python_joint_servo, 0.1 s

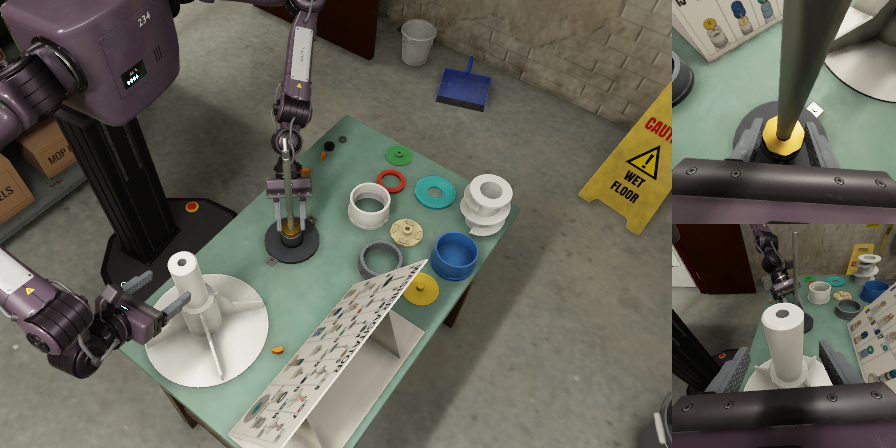R joints 119 75 -139 79 -61 75 -169, 443 -361 977, 0 91 -42, 100 0 0, 81. L joints 72 40 -114 102 -10 -16 76, 489 1 769, 39 -59 -70, -84 -55 0, 47. Torso joints 698. Base. Camera 954 -664 1915, -26 52 -82, 88 48 2
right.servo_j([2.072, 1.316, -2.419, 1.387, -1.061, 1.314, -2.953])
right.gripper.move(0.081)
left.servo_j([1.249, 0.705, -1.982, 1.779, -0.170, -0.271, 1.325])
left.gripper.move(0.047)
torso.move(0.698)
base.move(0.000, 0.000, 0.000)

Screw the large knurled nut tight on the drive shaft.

right.servo_j([2.068, 1.314, -2.419, 1.385, -1.057, 1.315, -2.953])
left.servo_j([1.330, 0.670, -2.036, 1.658, -0.232, 0.061, 1.164])
left.gripper.move(0.041)
